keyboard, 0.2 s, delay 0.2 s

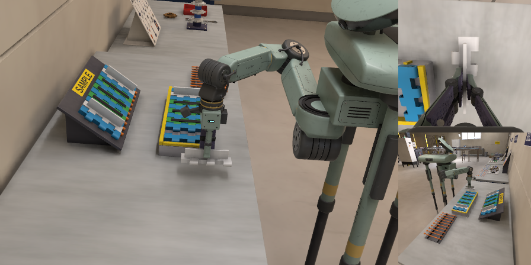R 74 690 1188, 0 100 0, 3 0 -100, 5. Base. Camera 769, 3 47 88, 100 -7 0

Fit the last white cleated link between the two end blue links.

> a11 r5 w30 x5
